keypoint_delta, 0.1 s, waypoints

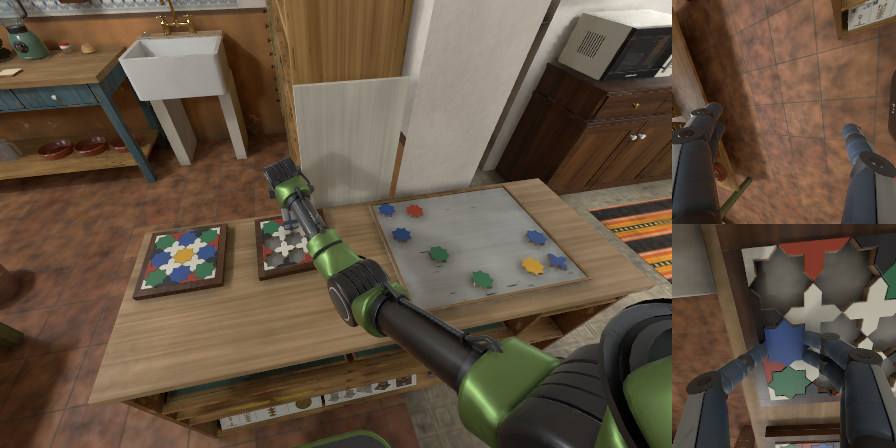R -148 656 629, 0 100 -1, 25 -1 -97, 37, tips 0 -27 145, 12 28 146, -12 27 146. L -508 850 -52, -44 90 4, 89 44 -9, 126, tips 0 75 145, 12 -74 147, -12 -74 146. Base. Head -12 47. Camera 1499, 0 73 68, 100 0 0

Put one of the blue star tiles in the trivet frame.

R500502500506499486497500515t500507498i500494498m500494498 L501500499494499503503500501t500500500i500500499m500500500 B500500500 E501500
